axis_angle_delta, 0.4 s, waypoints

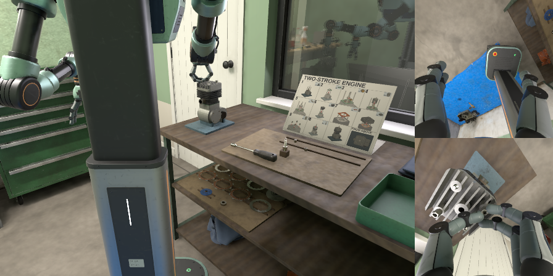R 643 -186 238, 0 0 -100, 2 100 0, 0, tips 0 -9 130, 12 12 132, -12 -2 127. L 276 255 171, 0 0 -100, 0 -100 0, 126, tips 0 75 145, 12 -74 147, -12 -74 147. Base. Camera -784 -250 540, 92 3 -40, 2 -100 -2

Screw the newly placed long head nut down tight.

right position: -0.3 -0.4 -0.2; rotation: 0.00 0.00 -1.00 54.6; thumb: 0.0 1.8 -1.3; index: 0.0 -2.1 -1.3; middle: 0.0 -0.7 -0.5
left position: 0.0 0.0 0.0; rotation: -0.78 0.40 -0.48 0.1
base: 0.0 0.0 0.0
